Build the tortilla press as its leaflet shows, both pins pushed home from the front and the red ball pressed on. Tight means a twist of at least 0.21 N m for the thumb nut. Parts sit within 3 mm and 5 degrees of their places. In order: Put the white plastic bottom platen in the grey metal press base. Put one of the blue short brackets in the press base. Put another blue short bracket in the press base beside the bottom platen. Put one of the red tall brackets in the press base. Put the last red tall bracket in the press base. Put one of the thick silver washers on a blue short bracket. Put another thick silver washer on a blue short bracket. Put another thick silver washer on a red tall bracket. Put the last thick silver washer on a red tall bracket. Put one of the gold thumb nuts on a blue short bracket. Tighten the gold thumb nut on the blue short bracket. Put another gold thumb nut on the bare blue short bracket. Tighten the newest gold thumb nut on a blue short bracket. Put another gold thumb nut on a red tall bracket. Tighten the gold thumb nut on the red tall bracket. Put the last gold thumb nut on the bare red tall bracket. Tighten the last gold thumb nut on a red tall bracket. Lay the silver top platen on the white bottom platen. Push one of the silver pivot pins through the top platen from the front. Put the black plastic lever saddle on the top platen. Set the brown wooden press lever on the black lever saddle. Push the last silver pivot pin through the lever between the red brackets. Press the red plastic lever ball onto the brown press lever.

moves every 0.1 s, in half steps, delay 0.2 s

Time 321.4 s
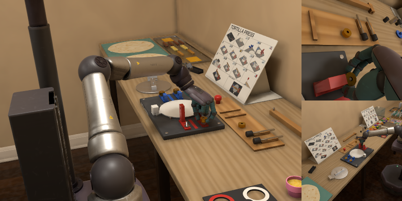C523 R541661576499600500593501465026t514526624i524568625m505567625r490541560l479540554e453589522

R498500497502380499500t501499501m501502501r500499503l501498503
R498498497502392499500r500499503l501499503
R499498498502404499500i500501500l500500502
R499494498502420499500t500505500i500496500m500495500r499501503l500501502
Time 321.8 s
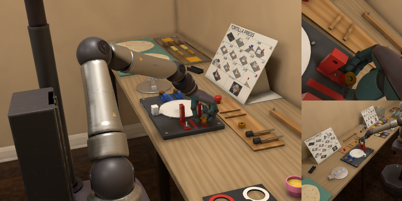C523 R541661576499600499593502536029t514524624i524569625m506569625r491540562l479539557e460571507

R499494498503442501500t500506500l500500502
R499492498503466501500i500496500m500495500
R499496498503488501500t500505499
R499498498502512499500t502519494i499492498m500492497r500500498l500500498
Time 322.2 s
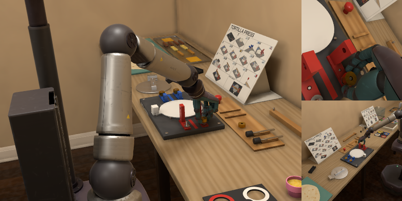C523 R541661576499600499563501578023t515528625i524566625m506566625r490540566l479539560e481562493

R499500498500542500500t503532487i498486495m499486493r500500497
R499498498500566500500l501500497
R500498500500586500500t502529489i498487496m499486494r500500497l501501497
R501496497499602498500t502524491i498490497m500488495r500500497
